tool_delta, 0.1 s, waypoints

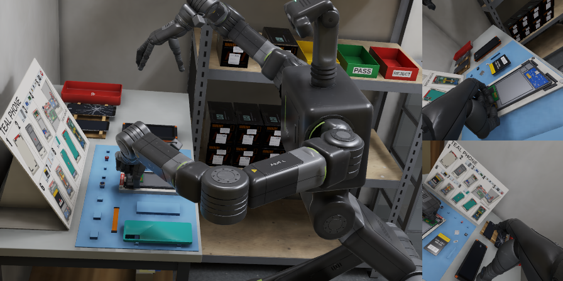R -77 632 1550, 0 100 0, -99 0 -11, 96, tips 15 -12 123, 21 106 124, 4 106 125, -13 107 122, -28 104 102. L -111 869 1292, 0 100 0, 17 0 -99, 2, tips 17 -34 107, 19 -57 109, 7 -44 66, -10 -42 58, -22 -41 53. Base. Camera 886, 5 48 87, 99 -11 0

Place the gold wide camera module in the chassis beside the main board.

R501499500500500500500 L500500500500500501501t500501500i500498500m500500500r500500500l500500500 B499500500
